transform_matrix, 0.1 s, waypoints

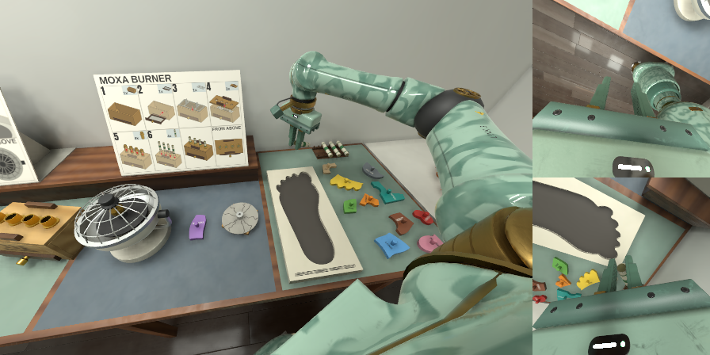R 535 -381 174, 7 -1 -100, 97 22 6, 16. L 385 365 259, 0 2 -100, -20 -98 -2, 38. Base. Head -32 45. Camera 165 -43 505, 60 -37 -70, -52 -85 0
right matrix: -0.217 0.974 0.068 0.535 0.976 0.219 -0.013 -0.381 -0.028 0.064 -0.998 0.174; gripper: 0.016
left matrix: 0.979 -0.202 0.000 0.385 -0.202 -0.979 0.017 0.365 -0.004 -0.016 -1.000 0.259; gripper: 0.038
base: 0.000 0.000 0.000
head: -0.551 0.780

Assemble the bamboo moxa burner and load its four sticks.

right matrix: -0.142 0.988 0.061 0.535 0.990 0.140 0.028 -0.362 0.019 0.065 -0.998 0.181; gripper: 0.000
left matrix: 0.979 -0.202 0.000 0.385 -0.202 -0.979 0.016 0.365 -0.003 -0.016 -1.000 0.259
head: -0.549 0.780
